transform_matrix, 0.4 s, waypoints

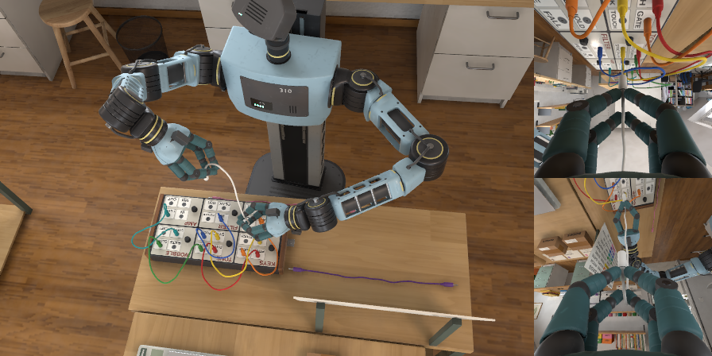R 501 -37 473, 2 64 -77, -100 5 2, 1, tips 19 -9 131, 19 8 131, -19 6 131, -19 -6 131. L 491 12 188, 11 -89 -45, 99 12 0, 2, tips 19 9 130, 19 -9 130, -19 -6 130, -19 6 130. Base. Camera 962 290 1383, -45 -19 -87, -26 96 -8
right matrix: -0.050 -0.999 0.019 0.501 -0.767 0.051 0.639 -0.037 -0.639 0.017 -0.769 0.473; gripper: 0.001; thumb: 0.019 -0.009 0.131; index: 0.019 0.008 0.131; middle: -0.019 0.006 0.131; ring: -0.019 -0.006 0.131
left matrix: -0.052 0.993 0.107 0.491 0.445 0.119 -0.888 0.012 -0.894 0.001 -0.448 0.188; gripper: 0.002; thumb: 0.019 0.009 0.130; index: 0.019 -0.009 0.130; middle: -0.019 -0.006 0.130; ring: -0.019 0.006 0.130
base: 0.000 0.000 0.000

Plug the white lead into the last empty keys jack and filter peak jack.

right matrix: -0.056 -0.998 0.026 0.484 -0.768 0.060 0.638 -0.052 -0.638 0.015 -0.770 0.413; gripper: 0.000; thumb: 0.019 0.000 0.127; index: 0.019 -0.006 0.124; middle: -0.019 -0.007 0.125; ring: -0.019 0.007 0.125
left matrix: -0.150 0.969 0.199 0.492 0.532 0.248 -0.810 0.006 -0.833 -0.016 -0.552 0.180; gripper: 0.000; thumb: 0.019 0.001 0.127; index: 0.019 0.004 0.125; middle: -0.019 0.005 0.124; ring: -0.019 -0.005 0.124
